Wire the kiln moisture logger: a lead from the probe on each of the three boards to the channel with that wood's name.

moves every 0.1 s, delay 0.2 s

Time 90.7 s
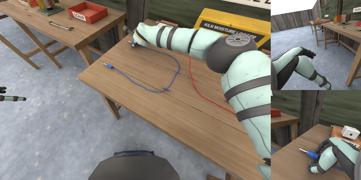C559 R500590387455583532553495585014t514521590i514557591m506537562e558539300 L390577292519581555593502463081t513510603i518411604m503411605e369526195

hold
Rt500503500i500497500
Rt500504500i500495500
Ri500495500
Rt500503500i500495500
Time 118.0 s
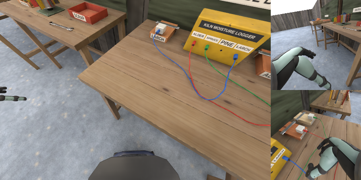C559 R607546308503578562577538449033t513508592i513571593m506536562e629519236 L390577293519581555593503463081t513510603i518411604m503411605e369526196

hold
hold
hold
hold
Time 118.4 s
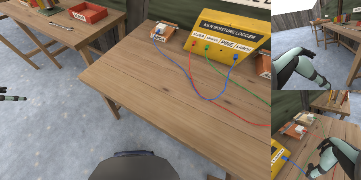C559 R607546308503578562577537448033t513508592i513571593m506536562e629519236 L390577293519581555593503463081t513510603i518411604m503411605e369526196

hold
hold
hold
hold
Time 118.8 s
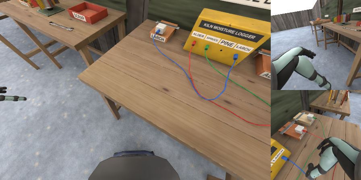C559 R607546308503578562577537448033t513508592i513571593m506536562e629519236 L390577293519581555593503463081t513510603i518411604m503411605e369526196

hold
hold
hold
hold
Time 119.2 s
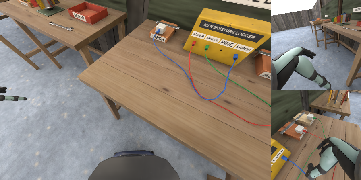C559 R607546308503578562577537448033t513508592i513571593m506536562e629519236 L390577293519581555593503463081t513510603i518411604m503411605e369526196

done
